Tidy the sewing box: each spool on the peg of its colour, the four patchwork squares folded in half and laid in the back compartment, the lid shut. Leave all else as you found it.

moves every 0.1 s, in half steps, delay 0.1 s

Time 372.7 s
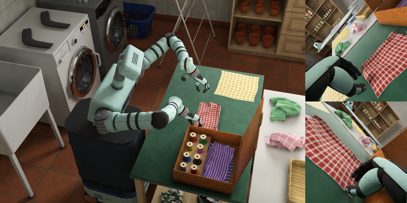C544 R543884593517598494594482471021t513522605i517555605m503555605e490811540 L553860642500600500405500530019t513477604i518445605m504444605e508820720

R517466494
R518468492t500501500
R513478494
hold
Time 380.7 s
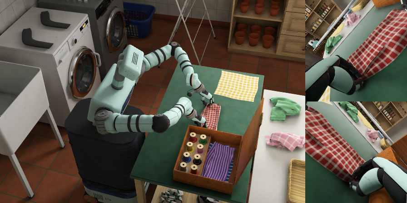C544 R549888591502600499596498471002t514534601i518547603m504550603e491816538 L563888639502600499404502529003t514467602i517453603m504449604e514834716

Rt499496502 Lt499504501
Rt499496502i500501501 Lt499504501i500499501m500500501
Rt499492502i500508501m500507501
Rt500489501i500514501m500513501
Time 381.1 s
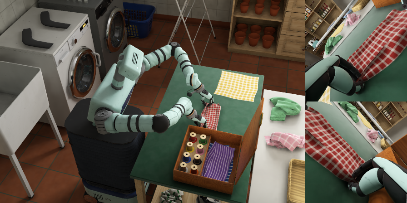C544 R549887591502600499596498471007t513529603i518548604m504549604e491816538 L563888639502600499404502529007t513471603i517452604m504450604e514834716

Ri500515501m500515501 Lt500502501i501498501
Rt500492501i500512501m500513501 L498500499
Rt500494501i500508501
hold
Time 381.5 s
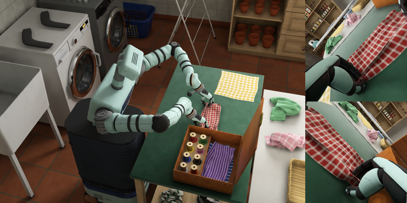C544 R549887592502600499596498471031t513520604i518563605m504563605e491816538 L563888639502600499404502529009t513473604i518452605m504450605e514834716

Ri500502500
Rt500497500i500499500m500500501
Rm500499501
Ri500496500m500498501
Ri500496500m500497501
Rt500501500
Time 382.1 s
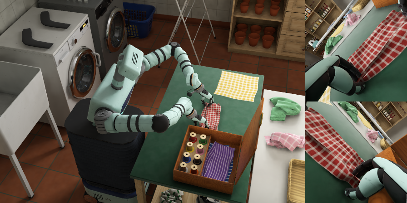C544 R549887591502600499596498471035t513516604i518563606m504564606e491816538 L563888639502600499404502529009t513473604i518452605m504450605e514834716

Rt500502500i500498500m499496500
Rt500503500m499496500
Rt500502500m500495500
Rm500496500
Rt500503500i500495500m500494500 Lt500498500i500501500m500501500
R499500497500502500500t500504500i500494500m500494500 L498498499t501492498i499504499m500503500
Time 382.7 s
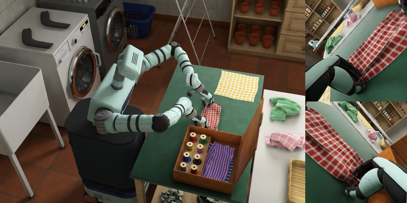C544 R549887591503600499596497471030t513518604i518560606m503561606e491816538 L563888639502600499404502529009t513473604i518452605m504450605e514834716

R502498497t500505500i500494500m500494500 L500498500t501486495i499509497m500505498
R504498498t500504500i500493500m500494500 L501498498t502483494i499511496m500506498
R504498498t500504500i500494500m500494500 Lm500505498
R502498497t500504500i500493500m500494500 L499496497
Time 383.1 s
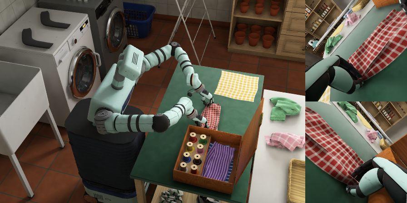C544 R550887591503600499595497470018t513523605i518553606m503554606e491816538 L563888639502600499404502529000t513467603i517455604m503455603e514834716

Rt500504500i500493500m500494500 Lt501487495i500509496m500503499
R499500497t500505500i500493500m500494500 Li500510496
Rt500505500i500492499m500494500
Rt500505500i500492498m500494500 L498498499
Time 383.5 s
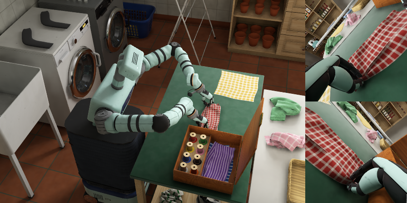C544 R551887591503600499595497470006t513528605i518546606m503547606e491816538 L563888638502600499404502529000t514466603i518455604m503456603e514834716

Rt500505500m500494500 Lt501487494m500503499
Rt500506500m500494500 Li498510496
Rt500507499i500497499m501494499
Rt500509497i499494498m501496498 Li499511496
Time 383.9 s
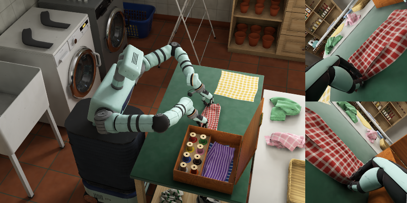C544 R551887591503600499595497470000t513530606i518541605m503542606e491816538 L563888638502600499404502529000t513466603i517455604m503457603e514834716

Rt501517494i498489495m501493496
Rt502524490i497484492m501491495 Lt502486494m501503499
hold
hold
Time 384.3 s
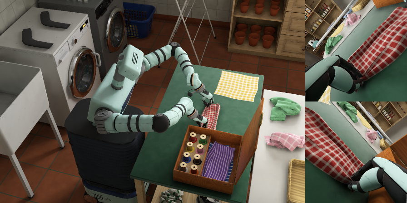C544 R551887591503600499595497470000t513530605i518541605m504542606e491816538 L563888639502600499404502529000t514466603i518456605m503457603e514834716

Lt501485494
hold
hold
Li498511495m500503499
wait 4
R498498499 L500492500
R498494499502498501500 L500486500
R498490499 L498484499
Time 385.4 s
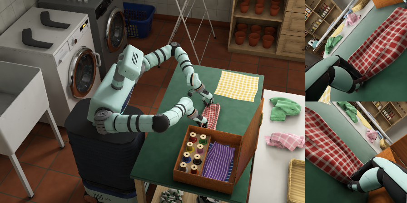C544 R551887591502600499595497470000t514530605i518540605m506542606e491816538 L563887639502600499404502529000t513466603i517455605m504457604e514834716

R498486499i497486493 L499482497
R498480499 L502478497
R499476497 L502476497
R502474497 L504474498
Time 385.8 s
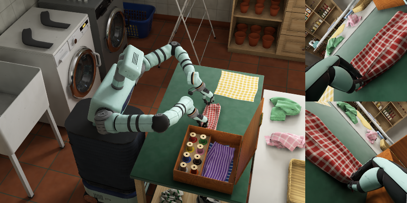C544 R551884591502600500596498471000t514530605i519540605m506541606e490814537 L564884638502600499404502529000t513466603i517455605m504457604e514832716

R505472496 L509472496
R507470497 L510470494
R508470495 L510468494
R508472495 L510470494
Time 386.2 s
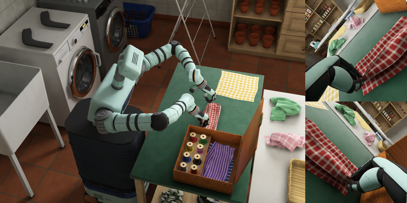C544 R553879590502600500596498471000t514530605i519540605m506541606e489811537 L566879638502600499404502529000t513466603i517455605m504457604e515831715

R507474497 L509476496
R501484498 L505484496
hold
hold
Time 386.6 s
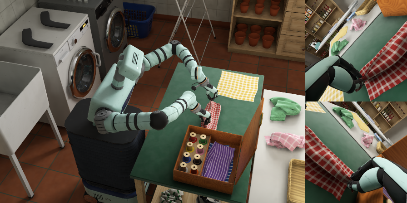C544 R554874590502600500596498471000t514530605i519540605m506541606e489809537 L569874637502600499404502529000t513466603i517455605m504457604e515829713

hold
hold
R505484496 L504484498
R512470495 L512470495499502497500
R517466494499502497500 L517466494
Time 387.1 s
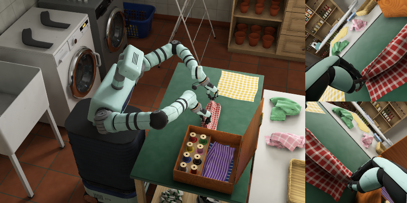C544 R555872589502600500596498471000t514530605i519540605m506541606e488809537 L570872637502600499404502530000t513466603i517455605m504457604e516829713

R520466493 L520466493
R524468491499500497500 L524468491499498497500
R527472490499500497500 L528470489
R532474489499500495500 L532472489498500496500
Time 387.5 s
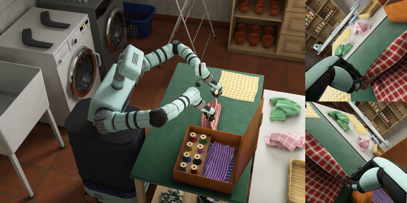C544 R561865588503600499595496470000t514530605i519540605m506541606e488807539 L575865635503600499405504529000t513466603i517455605m504457604e517827710

R536476486 L535476488499500495500
R539482486500500496500 L539482486499500495500
R539488486499500495500 L539488486499500495500
R539496486 L539494486
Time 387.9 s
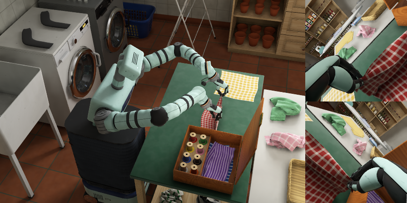C544 R570861585506600498595494471000t514530605i519540605m506541606e489808542 L584861632506600498405506530000t513466603i517455605m504457604e520828705

R537502485499500497500 L538500487500500496500
R534504485500500496500 L536504486
R532508489 L533506487499500497500
R528510489499500497500 L528508489
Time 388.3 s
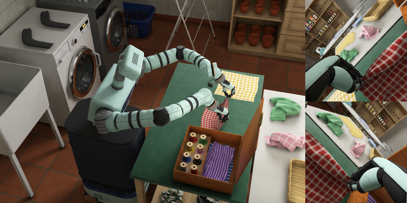C544 R579863583508600498595492470000t514530605i519540605m506541606e491812546 L593862630508600498405508530000t513466603i517455605m504457604e524830699

R522512490 L521510492499500497500
R510506494 L510506494
R499498497
hold
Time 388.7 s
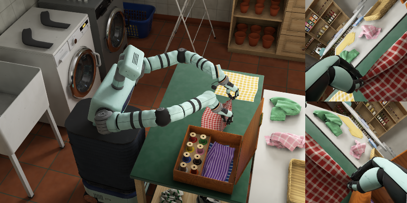C544 R583865581508600498595491471000t514530605i519540605m506541606e493816549 L598865628508600497405509530000t513466603i517455605m504457604e525832695

R497496498
L498496499
hold
hold
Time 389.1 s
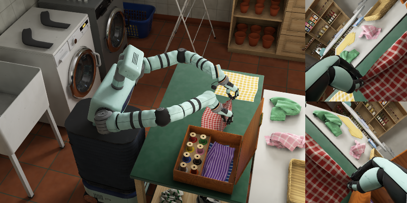C544 R583865581509600498595491471000t514530605i519540605m506541606e493816549 L598865628509600497405509530000t513466603i517455605m504457604e525832695

hold
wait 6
R496506500 L497506498
R497514498 L498514499
R497518498 L497518501
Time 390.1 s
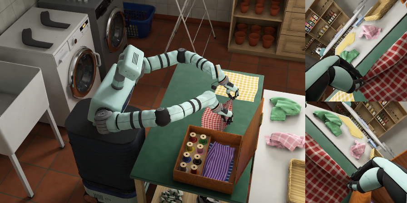C544 R583866581509600498595491471000t514530605i519540605m506541606e493817549 L598865628509600497405509530000t513466603i517455605m504457604e525832695

R493520500502500501500 L493518500501500503500e500504496
R485514502501500503500 L486514501
R477506503501500503500 L479506504501500503500
R473504507501500503500 L474502508
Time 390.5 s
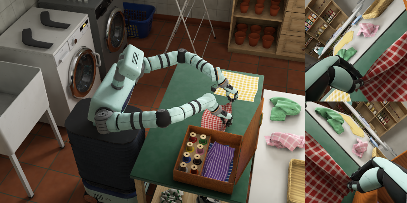C544 R583870581508600498595492471000t514530605i519540605m506541606e493818549 L597870628507600497405508530000t513466603i517455605m504457604e525833696

R470500508501500503500 L473500507501500503500
R470498508 L471498506
R470498508501500503500 L470498508501500503500
R469500505e499506486 L470500508
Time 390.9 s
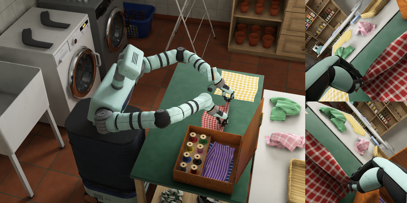C544 R577871583506600498595494471000t514530605i519540605m506541606e492816545 L591871630506600498405506530000t513466603i517455605m504457604e523833700

R471504506501500503500e498506487 L470504508502500501500
R471508506 L471508506501500503500
R473508507501500503500 L474508505501500503500
R475510506 L475510506
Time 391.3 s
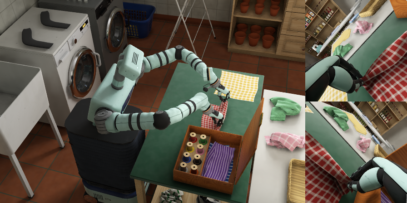C544 R571873585505600499595495471000t514530605i519540605m506541606e491815542 L585873632504600498405505529000t513466603i517455605m504457604e521832704

R476510505 L478510506501500503500
R477512503501500503500 L479510504
R480512502 L479512504501500503500
R484512504501500503500 L482512503
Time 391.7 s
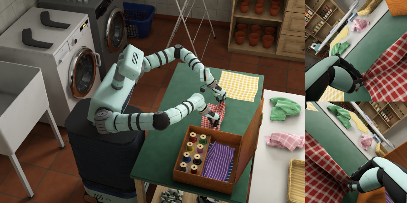C544 R566876586503600499595497470000t514530605i519540605m506541606e491814541 L580876633503600499405503530000t513466603i517455605m504457604e520833707

R485512505 L486510503502500501500
R489506503 L492506502
hold
R497496498 L497496498
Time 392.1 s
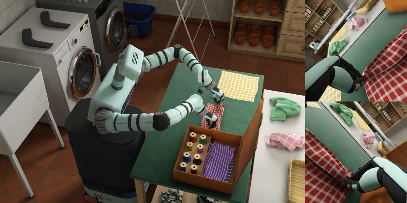C544 R563879587502600499596498470000t514530605i519540605m506541606e491815540 L578879634502600499405502530000t513466603i517455605m504457604e519833708

hold
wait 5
R498480499501500498500 L498480499
R499464497 L500466500
R500460496 L501460498499500497500
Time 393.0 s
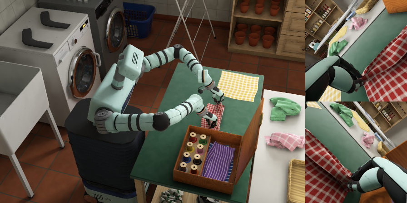C544 R563877587502600499596498470000t514530605i519540605m506541606e491814540 L578877634502600499405502530000t513466603i517455605m504457604e519833708

R505462496499500497500 L505460496
R509464496 L509462496499500497500
R514466492498500496500 L513464494499500495500
R522466490497500493500 L522468490497500493500
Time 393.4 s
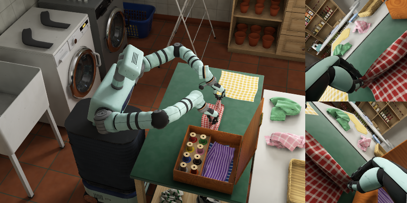C544 R565870587503600499596497471000t514530605i519540605m506541606e490811540 L580869634504600499405504530000t513466603i517455605m504457604e519830707

R530470488498500492500 L532470489498500492500
R534484485499500490500 L535480488498500492500
R536496486497500489500 L536494486497500489500
R539502486495500488500 L540502487498500487500
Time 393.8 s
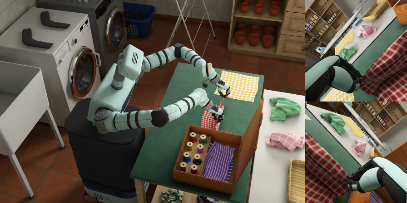C544 R572864584509600498595491471000t514530605i519540605m506541606e490810542 L587864632509600497405509530000t513466603i517455605m504457604e521830704

R540506484495500488500 L540508487495500488500
R537510485498500487500 L538510487495500488500
R534514485497500486500 L535512488497500486500
R532518489495500488500 L530518488497500486500
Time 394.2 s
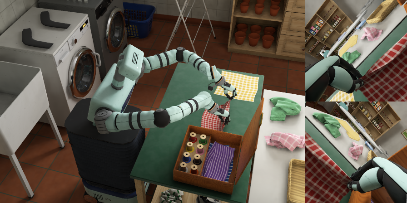C544 R582866581517598495594482471000t514530605i519540605m506541606e492815545 L597866629517598494406518529000t513466603i517455605m504457604e524834699

R530522488495500488500 L529522490498500487500e508520479
R527524490498500487500 L529522490497500489500e508518479
R525526489498500487500 L527522490495500488500
R523524488497500489500 L524524491497500489500
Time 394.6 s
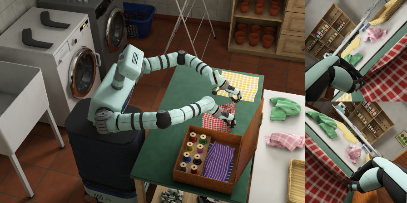C544 R590871579525596492592474472000t514530605i519540605m506541606e494822549 L605871626525596492408526529000t513466603i517455605m504457604e525837696

R521522492498500492500 L521522492498500492500
R518520492498500492500 L518520492498500492500
R514518492497500493500 L516518493
R506508494 L508508495499500497500
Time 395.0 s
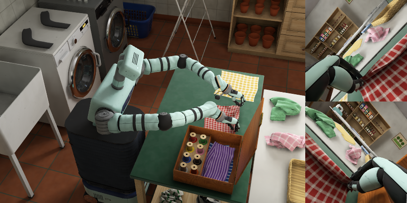C544 R596877577531594491590467472000t514530605i519540605m506541606e495829553 L610877625531594490410533528000t513466603i517455605m504457604e526842692

L499500497499500497500
R494496499501500498500
hold
hold
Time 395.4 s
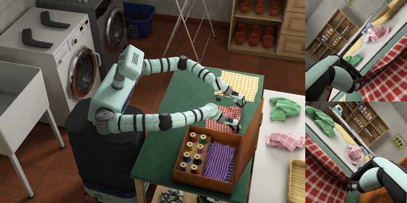C544 R597879577533594490590466472000t514530605i519540605m506541606e495831554 L612879624533594490410534528000t513466603i517455605m504457604e526844691

hold
hold
hold
L496494500
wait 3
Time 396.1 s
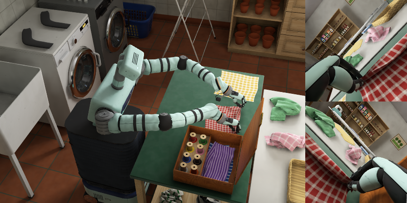C544 R597879577533594490590466472000t514530605i519540605m506541606e495831554 L612879624533594490410534528000t513466603i517455605m504457604e526843691

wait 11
R483486501501500503500 L486486503501500503500
R474474505503500507500 L475476506502500508500
R468472507504500509500 L468472507503500511500
R465476507505500512500 L465476507505500512500
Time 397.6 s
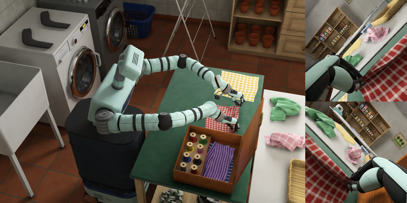C544 R594876578530595491591469472000t514530605i519540605m506541606e495827552 L609876625529595491409531528000t513466603i517455605m504457604e526842693

R464482509503500514500 L467480508505500512500
R464484509503500514500 L467484508503500514500
R463488508503500514500 L464488509505500515500
R463492508505500515500 L462492510505500515500
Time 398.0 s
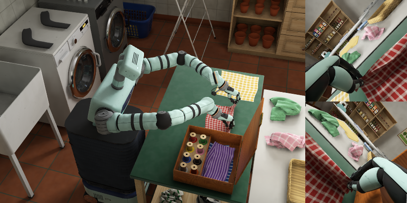C544 R586873580520598494593479471000t514530605i519540605m506541606e494821548 L601873628520598494407521529000t513466603i517455605m504457604e525838697

R463498508505500515500 L463498511503500514500
R462504510503500514500 L464504509505500512500
R464510509503500514500 L467510508505500512500
R468514507505500512500 L468514507503500514500
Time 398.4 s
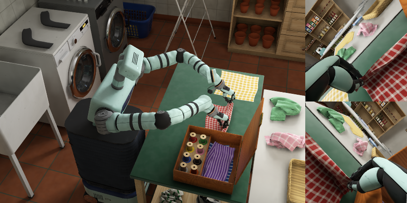C544 R578874582510599497595489471000t514530605i519540605m506541606e493818545 L593874630510599497405511530000t513466603i517455605m504457604e523836700

R471518506505500512500 L470518508503500514500
R473520507503500511500 L473520507504500509500
R476522505502500508500 L478522506503500507500
R482520503 L484518504501500505500
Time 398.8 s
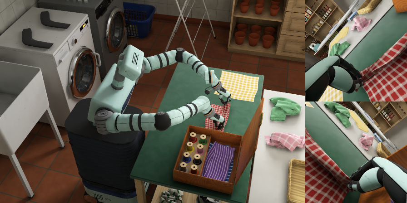C544 R572879584502600499596498470000t514530605i519540605m506541606e492818544 L587879632502600499405502530000t513466603i517455605m504457604e522836702

R490510501501500503500e503520499 L490510501
R494500499
hold
hold
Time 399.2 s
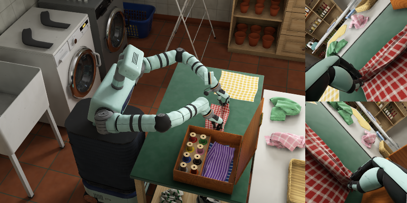C544 R571881584500600500596500470000t514530605i519540605m506541606e493820543 L586881632500600499405501530000t513466603i517455605m504457604e522837703

hold
hold
R498498499
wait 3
R490498501 L490498501
R484502504 L482500503
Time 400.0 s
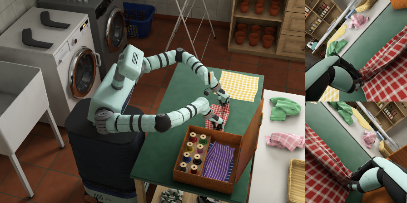C544 R571881585500600500596500470000t514530605i519540605m506541606e493820543 L586881632500600499405500530000t513466603i517455605m504457604e522837703

R481502505 L479500504
R479500504 L481500505
R480500502 L481500505
R482502503 L482502503
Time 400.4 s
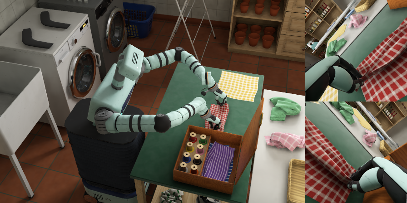C544 R567882586500600500596500470000t514530605i519540605m506541606e492819541 L582882634501600499405501530000t513466603i517455605m504457604e521836705

R485500502 L485502502
R487498502 L487498502
hold
hold
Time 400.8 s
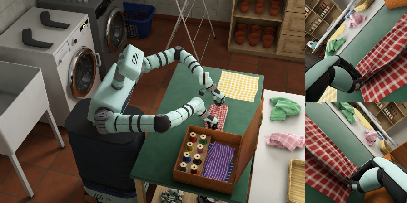C544 R564883587500600500596500471000t514530605i519540605m506541606e492819540 L579883634501600499405501530000t513466603i517455605m504457604e520836707

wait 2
R496500500t501520492i497489495m498494496 L496500500t502488495i500509496m500501499
R493502500t500506497i499503500m498505499 L493502500t501500499i501498499m500493500
R491502499t499490499i500517501m499516500 L493502500t500514501i501485500m500483501
R491502499t499484500i499523501m500520501 L492500502t500519502i500482501
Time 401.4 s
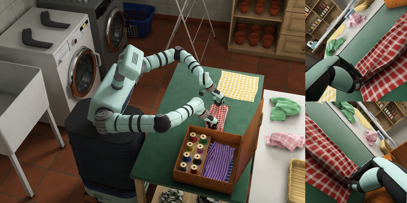C544 R564884587500600500596500470000t513531605i520541605m504541605e492819540 L579884634500600499405500530000t513466603i517455605m504455604e519836708

R492500502t500482500i499521500m500515500 L490498501t499519502i500483501m500485501
R492496502t500489500m500511499 L491496499t500510501i500492501
R491494499t500496500i499504500m500506500 L493494500t500504500i500497500m500496500
R493490500i499501500 L493490500
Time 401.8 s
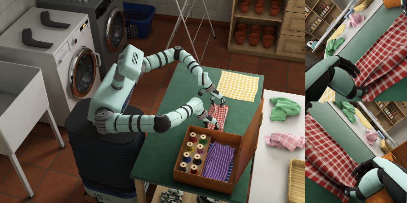C544 R563884587500600500596500470033t513516605i518563606m504560605e492819540 L577884635500600499405501530035t513484605i518437605m504437605e519836708

R493484500 L493484500e502490497
R494478499 L496478500
R496470500 L496470500
R496466500 L496464500
